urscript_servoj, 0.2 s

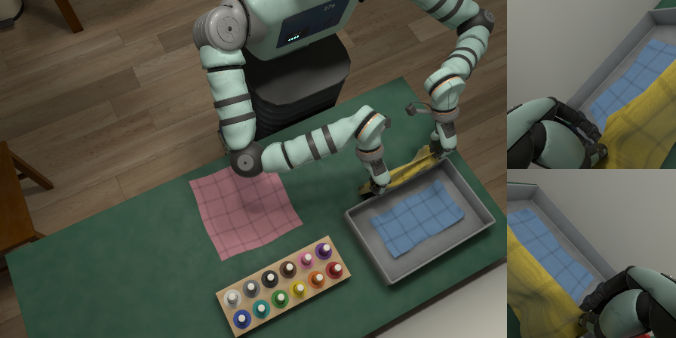R joints 62 24 -51 106 67 -123 110, 501 -4 123, 0 0 -100, 100 4 0, 0, tips 13 40 102, 19 47 105, 4 48 104. L joints 47 54 -38 123 70 -108 97, 493 196 121, -1 0 -100, -100 -4 1, 0, tips 16 -38 102, 19 -49 104, 4 -39 106. Torso joints 227. Base. Camera 684 -459 1152, -32 17 -93, 44 90 1
servoj([1.0877, 0.4162, -0.8868, 1.8516, 1.1760, -2.1419, 1.9282]) # right
rq_move(255) # right
set_thumb([0.013, 0.040, 0.102]) # right
set_index([0.019, 0.047, 0.105]) # right
set_middle([0.004, 0.048, 0.104]) # right
servoj([0.8136, 0.9467, -0.6714, 2.1385, 1.2271, -1.8845, 1.7000]) # left
rq_move(255) # left
set_thumb([0.016, -0.038, 0.102]) # left
set_index([0.019, -0.049, 0.104]) # left
set_middle([0.004, -0.039, 0.106]) # left
set_torso([0.227])
set_base([0.000, 0.000, 0.0000])

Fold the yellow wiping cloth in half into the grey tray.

servoj([1.1065, 0.4138, -0.8791, 1.7832, 1.1388, -2.0650, 1.8559]) # right
set_thumb([0.018, 0.070, 0.082]) # right
set_index([0.016, 0.022, 0.091]) # right
set_middle([0.004, 0.039, 0.099]) # right
servoj([0.8343, 0.9257, -0.6693, 2.0693, 1.2084, -1.8451, 1.6436]) # left
set_thumb([0.018, -0.067, 0.082]) # left
set_index([0.016, -0.029, 0.094]) # left
set_middle([0.005, -0.024, 0.096]) # left
